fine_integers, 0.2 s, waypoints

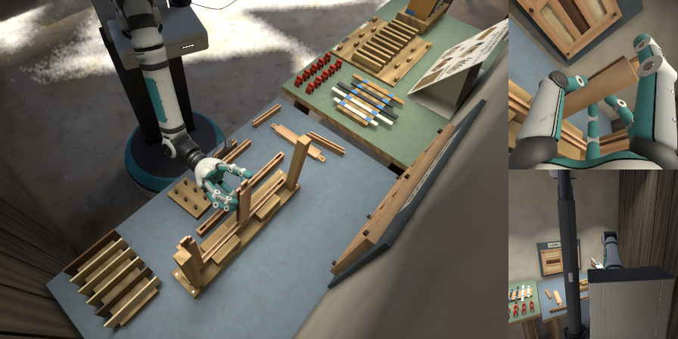R 808 45 210, 93 37 -4, 37 -93 0, 38, tips 0 -28 147, 89 -29 145, 16 21 147, -16 21 147, -91 -30 145. Base. Camera 1134 -108 934, -46 27 -85, 44 90 5
80838,4472,21001,-20519,-3946,-19806,3824,0,-2800,14690,8945,-2890,14467,1606,2129,14656,-1599,2137,14664,-9114,-2978,14467,0,0,0

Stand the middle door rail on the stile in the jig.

80854,4485,20289,-20428,-3833,-19813,2295,0,290,12793,8952,-2888,14462,1902,21,13855,-1872,-371,13644,-9041,-2883,14516,-9,7,0
